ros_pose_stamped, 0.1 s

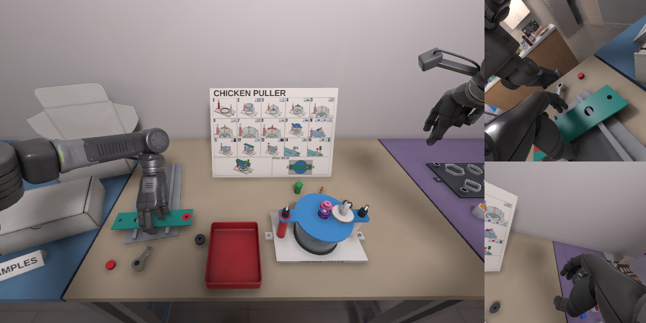R 517 -394 284, 4 -3 -100, 86 -50 5, 40, tips 15 20 124, 24 74 126, 6 74 125, -10 40 66, -21 39 59. L 407 289 29, -3 0 -100, 99 15 -3, 68, tips 15 -5 124, 24 -88 125, 6 -88 125, -10 -40 66, -21 -40 59. Base. Camera 86 7 547, 75 6 -66, 8 -100 0
right_pose: {position: {x: 0.5170, y: -0.3945, z: 0.2843}, orientation: {x: 0.866, y: 0.499, z: 0.012, w: 0.022}}
right_gripper: {position: 0.0396}
right_thumb: {thumb_x: 0.0147, thumb_y: 0.0196, thumb_z: 0.1244}
right_index: {index_x: 0.0236, index_y: 0.0740, index_z: 0.1256}
right_middle: {middle_x: 0.0062, middle_y: 0.0744, middle_z: 0.1250}
right_ring: {ring_x: -0.0099, ring_y: 0.0404, ring_z: 0.0658}
right_little: {little_x: -0.0211, little_y: 0.0393, little_z: 0.0592}
left_pose: {position: {x: 0.4070, y: 0.2889, z: 0.0294}, orientation: {x: -0.653, y: -0.757, z: 0.010, w: 0.012}}
left_gripper: {position: 0.0684}
left_thumb: {thumb_x: 0.0151, thumb_y: -0.0050, thumb_z: 0.1242}
left_index: {index_x: 0.0237, index_y: -0.0883, index_z: 0.1254}
left_middle: {middle_x: 0.0065, middle_y: -0.0885, middle_z: 0.1253}
left_ring: {ring_x: -0.0099, ring_y: -0.0402, ring_z: 0.0662}
left_little: {little_x: -0.0211, little_y: -0.0395, little_z: 0.0594}
base: {forward: 0.0000, left: 0.0000, turn_left: 0.000}

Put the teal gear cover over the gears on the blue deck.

right_pose: {position: {x: 0.5168, y: -0.3946, z: 0.2843}, orientation: {x: 0.866, y: 0.499, z: 0.012, w: 0.022}}
right_gripper: {position: 0.0398}
right_thumb: {thumb_x: 0.0148, thumb_y: 0.0196, thumb_z: 0.1244}
right_middle: {middle_x: 0.0061, middle_y: 0.0748, middle_z: 0.1250}
right_ring: {ring_x: -0.0100, ring_y: 0.0404, ring_z: 0.0661}
right_little: {little_x: -0.0211, little_y: 0.0389, little_z: 0.0590}
left_pose: {position: {x: 0.4072, y: 0.2886, z: 0.0271}, orientation: {x: -0.653, y: -0.757, z: 0.009, w: 0.011}}
left_gripper: {position: 0.0685}
left_thumb: {thumb_x: 0.0151, thumb_y: -0.0051, thumb_z: 0.1242}
left_index: {index_x: 0.0236, index_y: -0.0887, index_z: 0.1252}
left_middle: {middle_x: 0.0065, middle_y: -0.0888, middle_z: 0.1252}
left_ring: {ring_x: -0.0100, ring_y: -0.0402, ring_z: 0.0659}
left_little: {little_x: -0.0208, little_y: -0.0395, little_z: 0.0594}
base: {forward: 0.0000, left: 0.0001, turn_left: 0.000}
